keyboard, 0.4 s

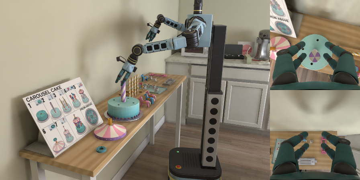R 135 240 2440, -46 86 20, 39 0 92, 34, tips 19 -25 131, 19 25 131, -19 25 131, -19 -25 131. L -88 399 1496, -48 87 9, 18 0 98, 50, tips 19 33 131, 19 -33 131, -19 -33 131, -19 32 131. Base. Camera 1483, 0 29 96, 100 0 0

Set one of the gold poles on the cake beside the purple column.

L> r20 w1 x11 thumb 0 -7 -1 index 0 11 -2 middle 0 12 -3 ring 0 -12 -3
